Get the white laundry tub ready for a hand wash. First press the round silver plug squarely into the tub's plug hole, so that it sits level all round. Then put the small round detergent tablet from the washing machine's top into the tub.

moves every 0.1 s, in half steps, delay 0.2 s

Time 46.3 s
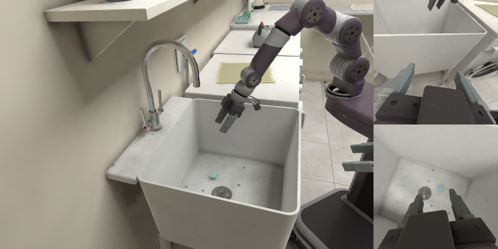C534 R524647464450586493485500599062e598548476 L617644403433549556565502576094e658548372

R503482500e508492499
Re501498498
hold
hold
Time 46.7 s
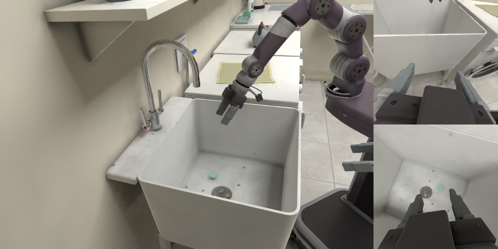C534 R525640464450587493485500599062e604543477 L617645403433549556565502576094e658548372

hold
hold
R502500501
hold
R502498501
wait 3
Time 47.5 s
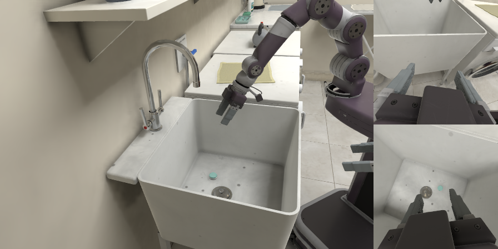C534 R525640464450587493485500599062e603543477 L617645403433549556565502576094e658548372

hold
hold
hold
hold
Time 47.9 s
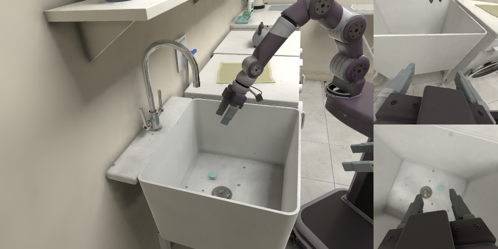C534 R525640464450586493485500599062e604543477 L617645403433549556565502576094e658548372

hold
hold
hold
hold
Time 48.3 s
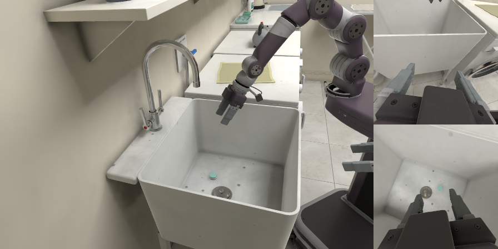C534 R525640464450586493485500599062e604543477 L617645403433549556565502576094e658548372

done
